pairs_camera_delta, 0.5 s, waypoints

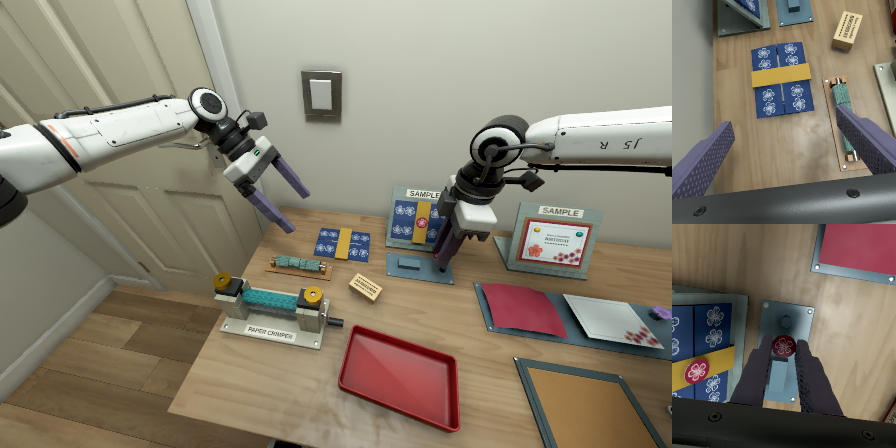R 233 68 501, 0 72 69, -17 68 -71, 27. L -94 -36 540, 56 66 50, -17 68 -71, 118. Base. Head 1 44. Camera 456, 0 -72 -69

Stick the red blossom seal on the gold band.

R: position x=-174 y=-34 z=+42 rotation rx=-0.1 ry=+0.1 rz=-0.1 grip=-4 | L: position x=+0 y=+0 z=+1 rotation rx=+0.0 ry=+0.1 rz=-0.1 | base forward=+0 left=+0 turn_left=+0.0 | head pan=-0.1 tilt=+0.0
